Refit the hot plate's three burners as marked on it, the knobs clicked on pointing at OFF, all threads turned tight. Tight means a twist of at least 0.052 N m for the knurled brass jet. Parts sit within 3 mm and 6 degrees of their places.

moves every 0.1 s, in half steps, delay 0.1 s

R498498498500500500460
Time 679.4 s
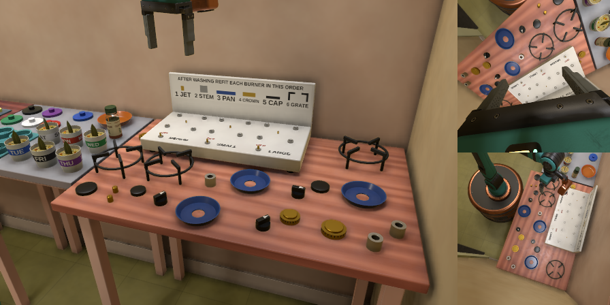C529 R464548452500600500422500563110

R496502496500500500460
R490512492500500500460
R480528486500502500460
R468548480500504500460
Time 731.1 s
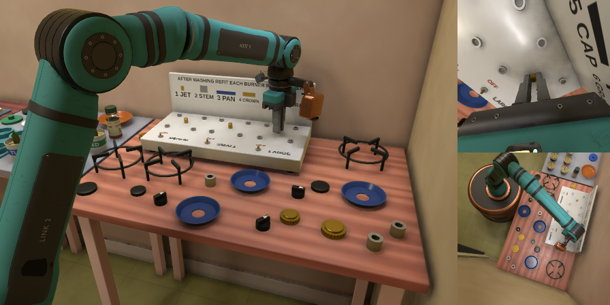C529 R532618492500600500562500579012

R498498500500500500505
hold
R498494498500494500500
R498496498500460500500
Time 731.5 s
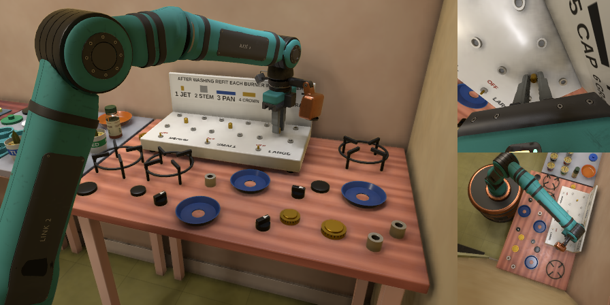C529 R532618492500600500562500579017

R500496498500430500500
R508496496500430500500
R516496494
R516498498
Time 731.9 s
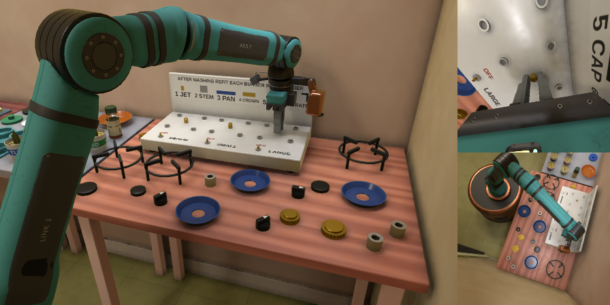C529 R532618492500600500535500593017

R510498504
R488498512
R468496514
R462496506
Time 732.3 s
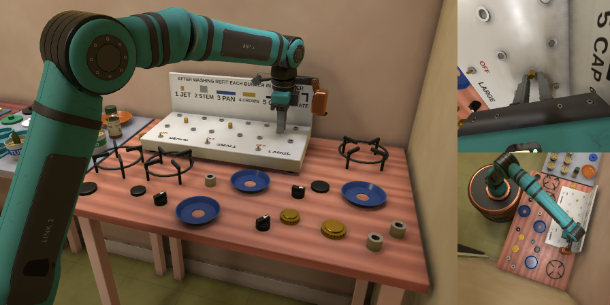C529 R533618492500600500531501595017

R472496496
R502496484
R526498480
R534498492
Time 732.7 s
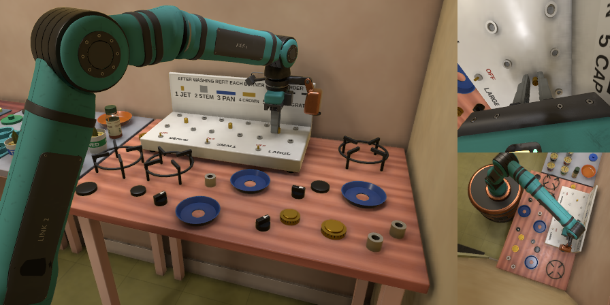C529 R530618492500600500531500595017

R522498504
R494496514
R470498518
R464496506
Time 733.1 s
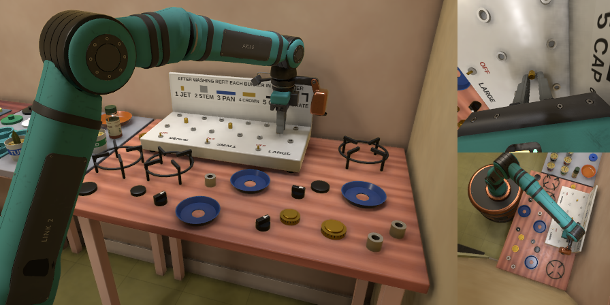C529 R533618492500600500532500595017

R474496496
R502496484
R526498480
R534498492
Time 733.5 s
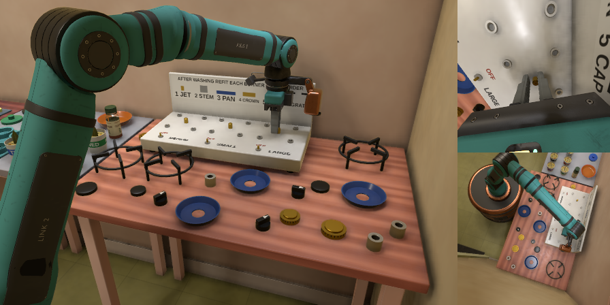C529 R530618492500600500531500595017

R522496504
R494496514
R470498518
R464498506
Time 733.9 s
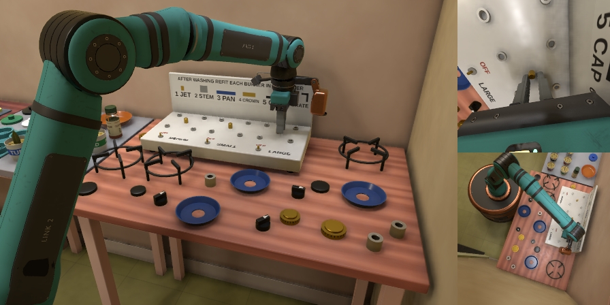C529 R533618492500600500532500595017

R474498496
R502498484
R526496480
R534496492
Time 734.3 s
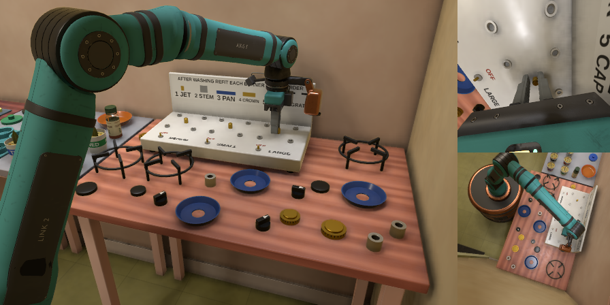C529 R530618492500600500531500595017

R524496504
R494496514
R470498518
R464498506
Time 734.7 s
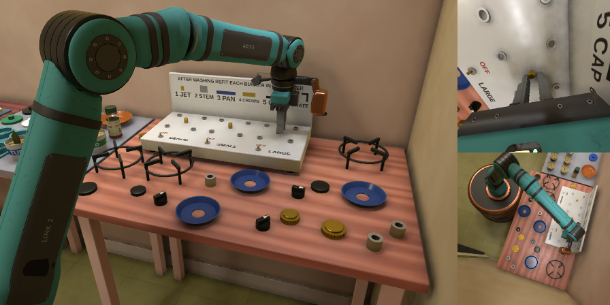C529 R533618492500600500532500595017

R474498496
R502498484
R526496480
R534496492
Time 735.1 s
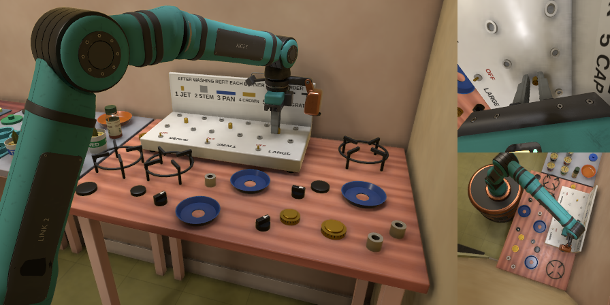C529 R530618492500600500531500595017

R522496504
R494496514
R470498518
R464498506
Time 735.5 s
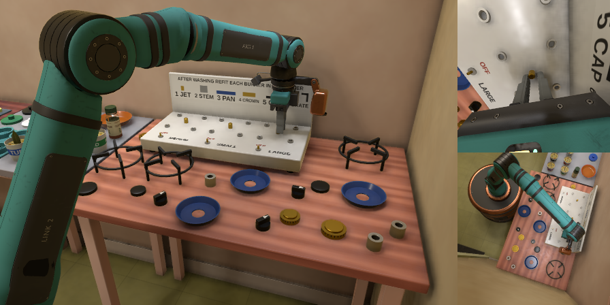C529 R533618492500600500532500595017

R474498496
R502498484
R526496480
R534496492
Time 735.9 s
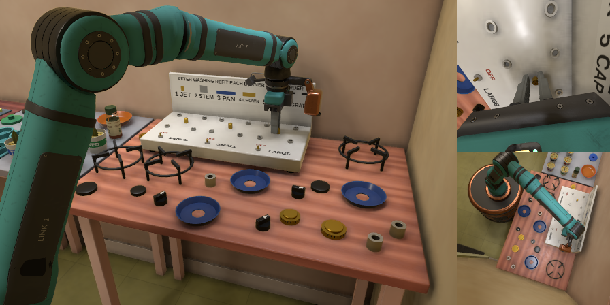C529 R530618492500600500531500595017

R522496504
R494496514
R470498518
R464498506
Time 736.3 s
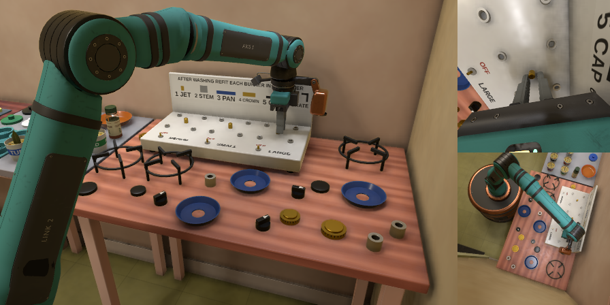C529 R533618492500600500532500595017

R474498496
R502498484
R528496480
R534496492
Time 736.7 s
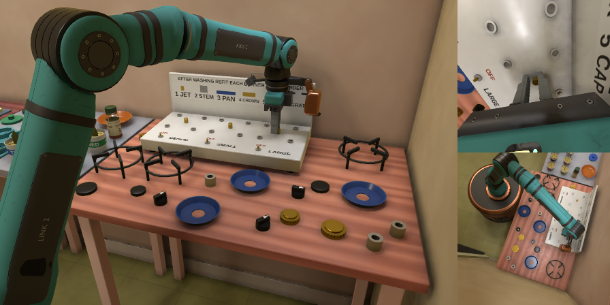C529 R530618492500600500531500595017

R522496504
R494496514
R470498518
R464498506
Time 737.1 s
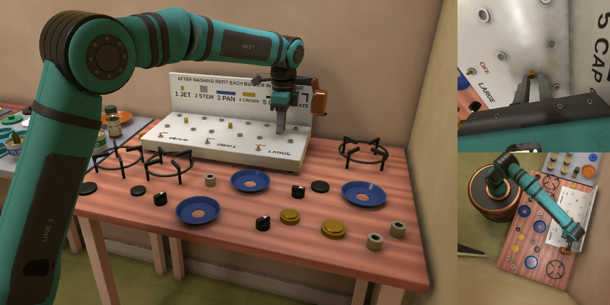C529 R533618492500600500532500595017

R472498496
R496498486
R518496484
R520496492
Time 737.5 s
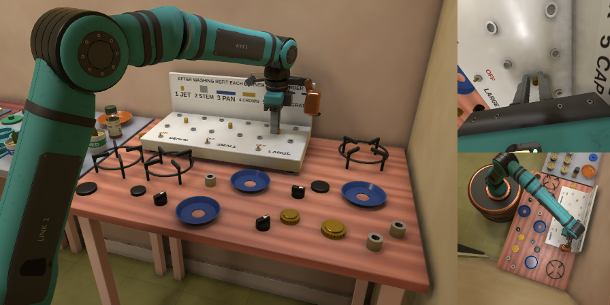C529 R530618492500600500531500595017

R510496500
hold
hold
hold
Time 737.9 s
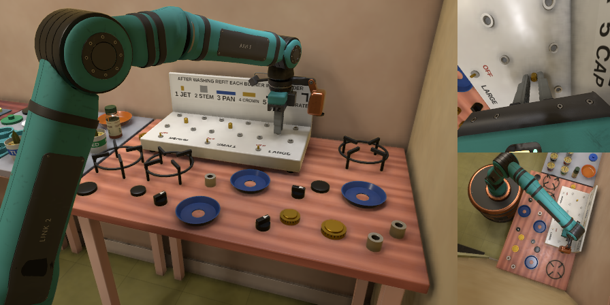C529 R532618492500600500532500595017

hold
R498498500500498500483
hold
hold
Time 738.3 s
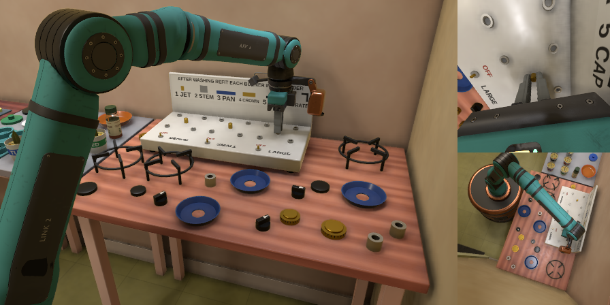C529 R532618492500600500531500595012

hold
R498498500500510500500
R498498500500530500500
R498498500500548500500
R498498500500560500500
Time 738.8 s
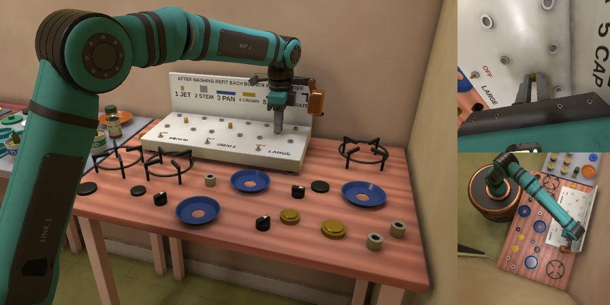C529 R532618492500600500535500594012

R500498500500554500500
R500498498500536500500
hold
hold
